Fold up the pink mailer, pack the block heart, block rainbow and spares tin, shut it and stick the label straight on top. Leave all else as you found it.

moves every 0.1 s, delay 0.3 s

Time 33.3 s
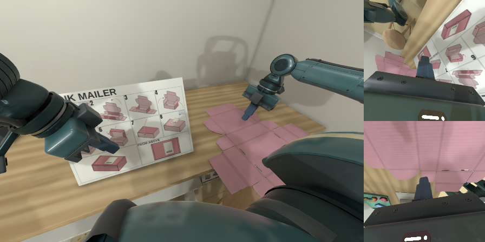C542 R565585347473596493558510419000e620534289 L458563293529593524435500576000e381544250 E475542

B473496428
B471496424
B471496424
R500500500 B472496427
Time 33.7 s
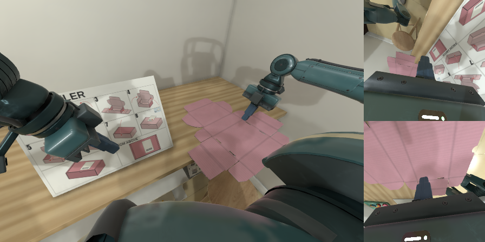C542 R565585347473596493558510419000e621534287 L458563293528593524435500576000e382544251 E475542

B475496434
B478497441
B482497451
B487498464
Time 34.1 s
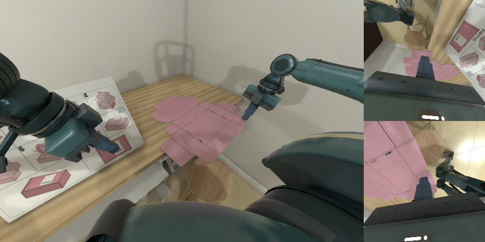C542 R565585347473596493558511419000e621534287 L458563293528593524435500576000e381544252 E475542

B493498479
hold
hold
hold
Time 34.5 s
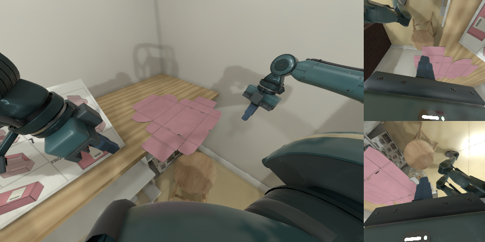C542 R565585347473596493558511419000e620534289 L458563293528593524435500576000e381544251 E475542

hold
hold
R495503504500498500500 L506507520501498499540
R490507507500495500500 L511515540503496498540
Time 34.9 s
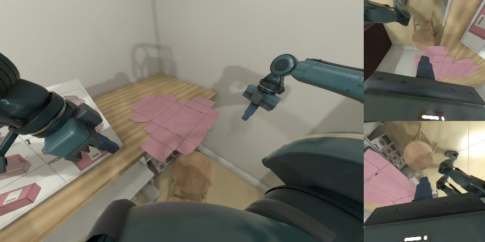C542 R565585347473596493558510419000e621534287 L458563293528593524435500576000e382544251 E475542

R487509509500494500500 L514519549503496497540
R487508508500494500500 L513518548504496497540
R487507508500494500500 L513518548504495497540
R488508509500494500500 L514518548504495497540
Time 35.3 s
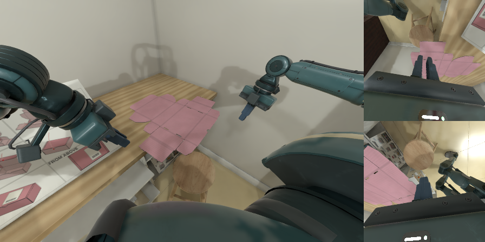C542 R563586348473596492560510421000e620536290 L461566301529592526433500574011e384546255 E475542

R488508509500494500500 L514518549504495497540
R488508508500494500500 L514518549504496497540
R488507508501494500500 L513518549504496497540
R488508509501494500500 L513518548505495497500
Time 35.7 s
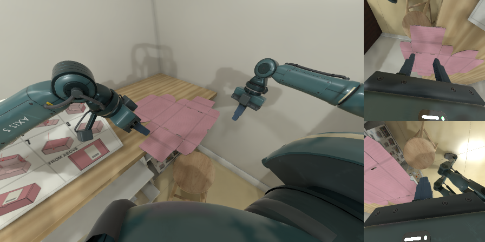C542 R558590352474596489567510427000e617541297 L466574321531589532429500570047e392550263 E475542

R487508509500494500500 L514518548505495497500
R487508508500494500500 L514518549504495496500
R488508509500494500500 L513518549504495496500
R488507509500495500500 L513517548504495497500
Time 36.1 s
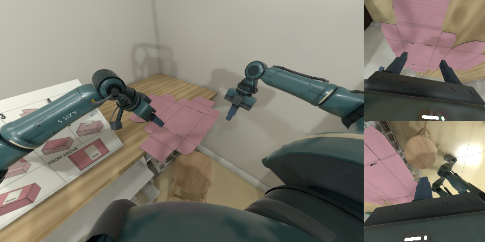C542 R552593356475596487574511434000e613545303 L472582344533586540424499565088e402554271 E475542

R487507509500494500500 L514517548504496497500
R488507508501494500500 L513516545504496497500
R493505505 L507511528503497499500
L502504511
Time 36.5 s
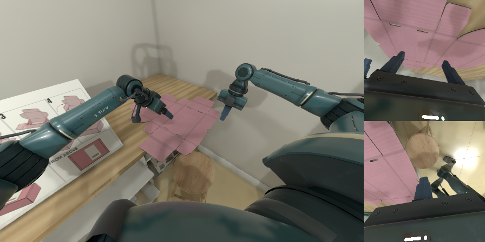C542 R547597359476596485580510440000e608550308 L478589365534582546419500559096e415557278 E475542

R500500499500500500500
hold
R500500500
Re501495500
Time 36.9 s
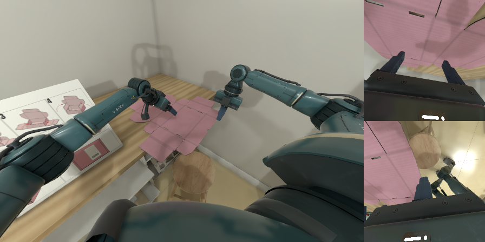C542 R544598361477596485582511444000e604552311 L480593375534580549418500557096e427557282 E475542

Re501490501
Re502489500
Re502489500
hold
R500500500e501492500
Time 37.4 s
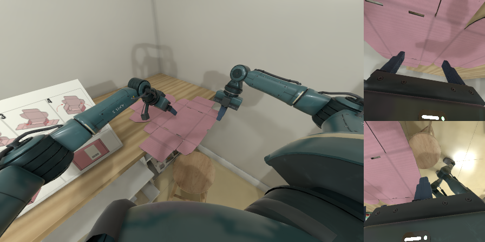C542 R544598361477596484582510444000e605550312 L480593375534580549418500557096e427557282 E475542

Re500492501
hold
hold
hold
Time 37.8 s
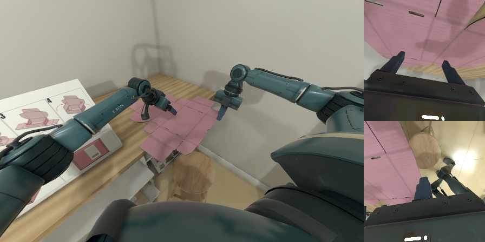C542 R544598361477596484582510444000e605546312 L480593375534580549418500557096e427557282 E475542

R500503500 L501502500
R498519497500500501500 L502514502
R497536495501501502500 L504528505
R497540494502501503500 L504531505
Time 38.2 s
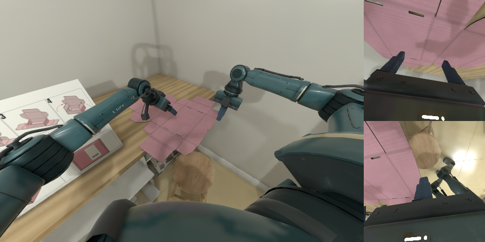C542 R544599361477596484582510444000e605545312 L480593375534580549418500557096e427557282 E475542

R496535494504500505500 L503525504
R491524501506500508500 L502518502
R486511508507500511500 L501514501
R487492509506500509500 L501511501
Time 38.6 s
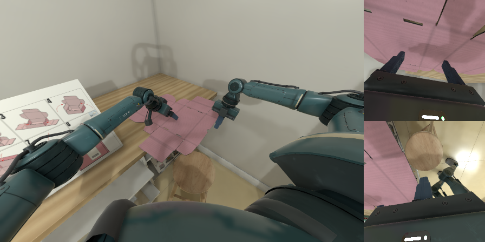C542 R543612359474596487581514444000e606548310 L481604376534580549418500557096e430560282 E475542

R491476506505500506500 L500510501
R490469506503500505500 L500510501500500500500
R486470509502500504500
R481471512
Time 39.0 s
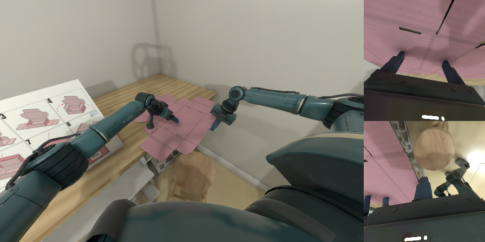C542 R539614361463593495579529446000e608549309 L482608377534580550418500557096e433563282 E475542

R478475515
R476481516499500499500
R474487517497500497500
R473495518496500496500
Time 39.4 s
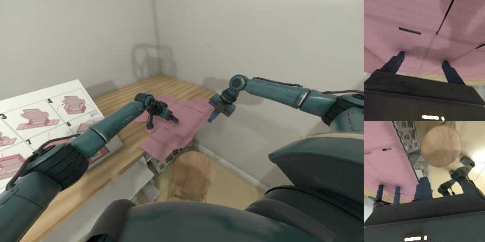C542 R534604364459591497578533447000e607548310 L482608378535579550418501557096e432563282 E475542

R473503519496500495500
R475510517496500493500e463501525
R478516515495500492500
R484520511496500494500
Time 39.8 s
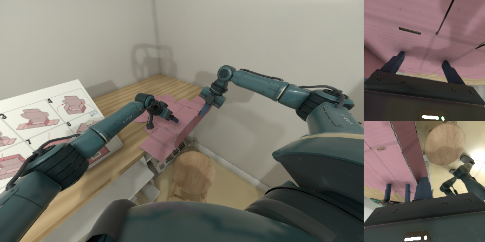C542 R525598371463593494579528445000e597549319 L482608378535579550418500557096e433563282 E475542

R489521507497500497500
R491524506498500498500
R491528506
R492526506499500499500
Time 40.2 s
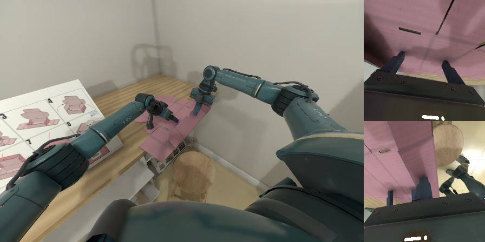C542 R516603377472595488581517444000e583550328 L482608378535579550417500556096e433563282 E475542

hold
hold
hold
hold
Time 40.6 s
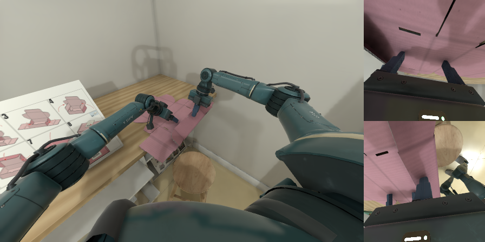C541 R515606378474596486581514444000e579552330 L481608379534579551417499556096e433563283 E475542

hold
hold
R496517502
R496519502
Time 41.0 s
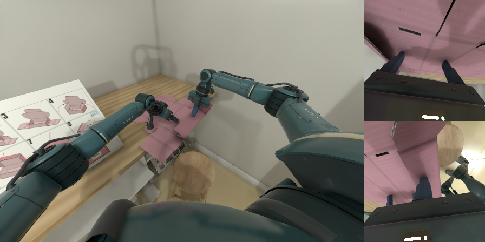C542 R515607378474596487581514443000e578552330 L482608378534579551417500556096e433563283 E475542

R497519502
R497519502
hold
R497516502
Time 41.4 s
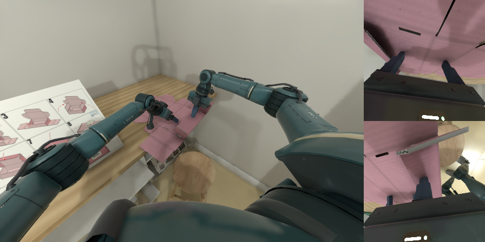C541 R514608379474596487581515444000e578553330 L481608379534579551417500556096e433563283 E475542

R502502499
R509486496
R520478493500499501500
R531476493501500502500
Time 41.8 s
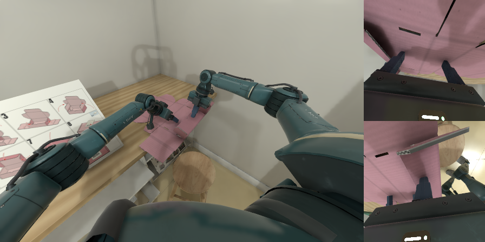C542 R515608379474596487581515444000e578553330 L481608379534579551417499556096e433563283 E475542

R543487495500500500500
R547498497498500498500
R532502498 L501510500
R512502500
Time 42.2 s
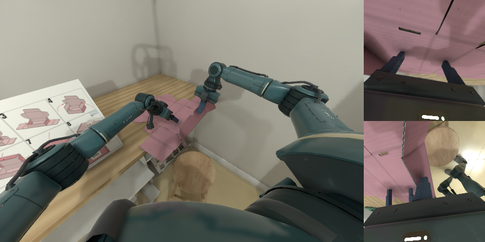C542 R524598375472595488581517444000e587549326 L482608378535579550417500556096e433563282 E475542

hold
R500502501
hold
hold
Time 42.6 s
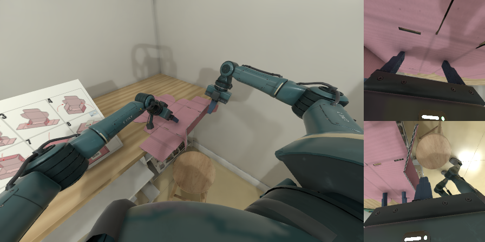C542 R535598374474596487581515444000e594548321 L482608378535579550417500556096e433563282 E475542

R500502502
R500503503
hold
hold
R500501501
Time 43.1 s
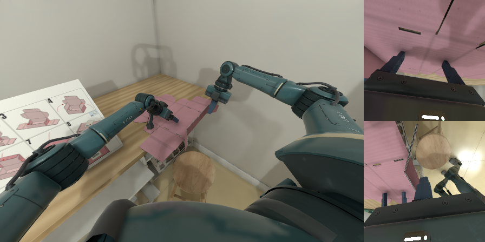C542 R535598374474596487581514444000e594548321 L482608378535579550417500556096e433563282 E475542

hold
R505504506503500497500
R513510515509501493500
R519514522514502490500e506496496
R522516524516502489500
